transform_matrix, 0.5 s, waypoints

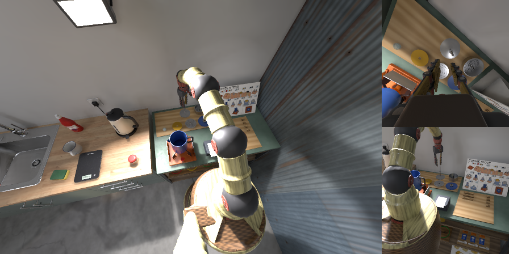R 772 161 1048, -1 0 -100, 72 -70 -1, 30. Base. Camera 50 187 1899, 49 -6 -87, -11 -99 0
matrix: 0.695 0.719 -0.015 0.772 0.719 -0.695 -0.005 0.161 -0.014 -0.007 -1.000 1.048; gripper: 0.030
base: 0.000 0.000 0.000

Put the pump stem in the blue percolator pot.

matrix: 0.750 0.662 -0.006 0.804 0.662 -0.750 0.002 0.156 -0.003 -0.005 -1.000 1.035
